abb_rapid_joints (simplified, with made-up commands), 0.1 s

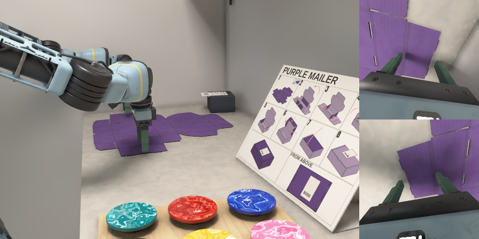R joints 72 4 -78 65 -119 83 -116, 493 12 27, 0 5 -100, 10 99 5, 84. L joints 65 40 -45 43 61 -85 -13, 542 495 27, -2 -5 -100, 12 99 -6, 84. Torso joints 505. Base. Camera 242 -1061 397, 32 91 -26, 94 -34 -4
T_ROB_R: MoveAbsJ [71.8,4.1,-77.8,64.8,-118.8,83.4,-115.6], v10, fine, tool0;
T_ROB_R: g_MoveTo 84.0;
T_ROB_L: MoveAbsJ [64.9,40.0,-44.7,43.1,60.5,-84.6,-12.9], v10, fine, tool0;
T_ROB_L: g_MoveTo 84.3;
Set_torso [504.5];
Set_base [0.0,0.0,0.0];

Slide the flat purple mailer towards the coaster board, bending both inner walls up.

T_ROB_R: MoveAbsJ [70.8,3.6,-78.1,63.1,-119.0,81.4,-116.6], v100, fine, tool0;
T_ROB_L: MoveAbsJ [64.7,38.5,-44.8,40.0,60.0,-82.6,-14.3], v150, fine, tool0;
